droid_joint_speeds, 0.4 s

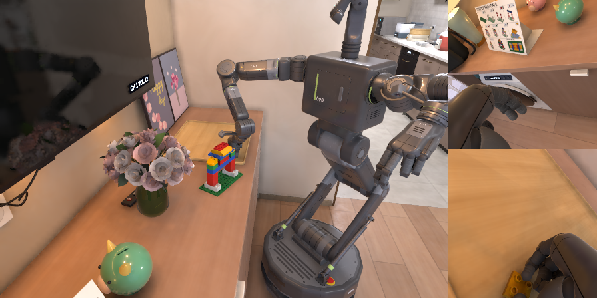R joints 86 48 -128 117 -115 93 2, 302 -326 9, 0 0 -100, -24 -97 0, 7, tips 17 31 107, 18 63 108, 6 43 74, -10 40 66, -22 39 60. L joints 43 109 -30 124 93 -59 28, 359 419 327, 0 -1 -100, -100 0 0, 77, tips 15 0 124, 24 -93 126, 6 -93 125, -10 -40 66, -21 -39 60. Torso joints 298. Base. Camera 983 671 692, -47 -75 -47, -84 54 0

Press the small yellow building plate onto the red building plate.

[-0.01, 0.00, 0.00, 0.00, -0.01, 0.00, 0.01, 1.00, 0.002, 0.013, -0.009, 0.003, -0.016, -0.011, 0.000, 0.000, -0.005, 0.000, 0.000, -0.007, 0.002, 0.000, -0.005, 0.00, 0.00, 0.00, 0.00, 0.00, 0.00, 0.00, 0.20, 0.000, 0.000, 0.000, 0.000, 0.000, 0.000, 0.000, 0.000, 0.000, 0.000, 0.000, 0.000, 0.000, 0.000, 0.000, 0.000, 0.000, 0.000, 0.000]
